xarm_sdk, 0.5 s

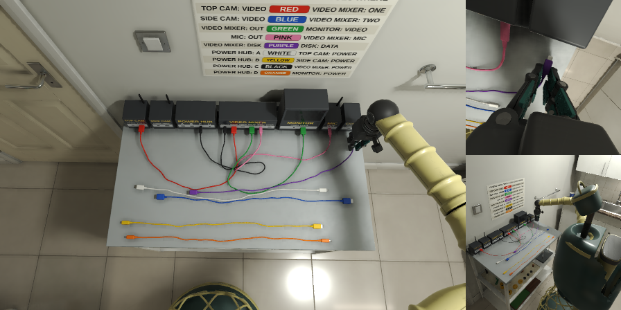R 773 -575 57, 0 0 -100, -6 -100 0, 13. Base. Camera 371 -115 1119, 33 -1 -94, -4 -100 0
arm.set_servo_cartesian([773.4, -575.4, 56.9, 179.8, 0.2, -3.2])
arm.set_gripper_position(98)
base.move(0.0, 0.0, 0.0)

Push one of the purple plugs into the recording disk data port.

arm.set_servo_cartesian([785.1, -575.9, 45.5, 179.7, -0.1, -3.3])
arm.set_gripper_position(0)
